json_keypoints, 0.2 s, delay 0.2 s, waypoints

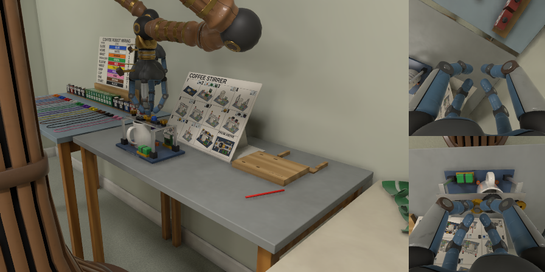R 401 1 167, 0 0 -100, 73 69 0, 26, tips 0 -24 179, 23 0 179, 0 22 179, -22 0 179. L 637 312 207, 0 1 -100, 28 96 1, 32, tips 0 26 179, 25 0 179, 0 -26 179, -25 0 178. Base. Camera -281 -1000 452, 66 68 -31, 72 -69 1
{"right": {"points": [400.9, 1.0, 286.9, 384.1, -14.9, 166.9, 417.6, 16.8, 166.9], "thumb": [0.0, -23.8, 179.1], "index": [22.9, -0.5, 178.5], "middle": [0.4, 21.9, 178.9], "ring": [-22.3, -0.4, 178.9]}, "left": {"points": [637.6, 310.7, 327.2, 644.4, 336.4, 207.4, 629.7, 286.7, 207.1], "thumb": [0.0, 25.6, 178.8], "index": [25.2, -0.2, 178.7], "middle": [0.1, -25.7, 178.7], "ring": [-25.4, -0.2, 178.4]}, "base": [0.0, 0.0, 0.000]}

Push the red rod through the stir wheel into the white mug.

{"right": {"points": [401.4, 1.5, 294.2, 383.9, -15.3, 174.3, 418.9, 17.9, 174.2], "thumb": [0.0, -24.4, 179.2], "index": [24.3, -0.5, 178.8], "middle": [0.5, 24.7, 179.2], "ring": [-24.9, -0.4, 179.1]}, "left": {"points": [637.3, 310.4, 327.5, 644.2, 336.1, 207.6, 629.4, 286.3, 207.3], "thumb": [0.0, 25.7, 179.2], "index": [25.6, -0.3, 178.8], "middle": [0.1, -26.1, 178.9], "ring": [-25.7, -0.2, 178.6]}, "base": [0.7, 0.0, 0.000]}
